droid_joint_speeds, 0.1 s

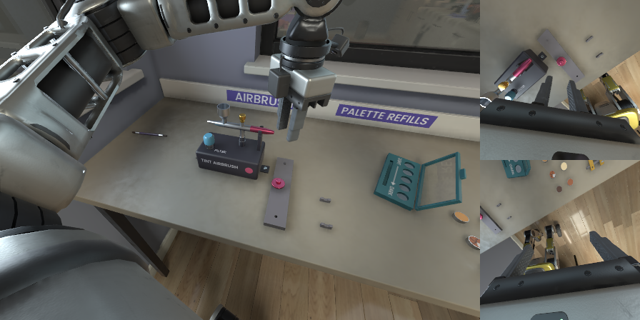R joints -8 132 34 108 -44 95 -144, 334 -282 315, 0 0 -100, 0 -100 0, 110. L joints 103 36 -86 102 103 -99 -151, 424 124 187, 0 0 -100, -63 -78 0, 30. Torso joints 391. Base. Head 31 45. Camera 110 42 407, 61 37 -70, 52 -86 0

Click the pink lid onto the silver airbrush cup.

[0.00, 0.00, 0.00, 0.01, 0.00, -0.01, 0.01, 0.00, -0.33, 0.07, -0.22, 0.23, -0.38, 0.37, -0.06, 0.73, 0.003, 0.000, 0.000, 0.00, 0.00, 0.00]
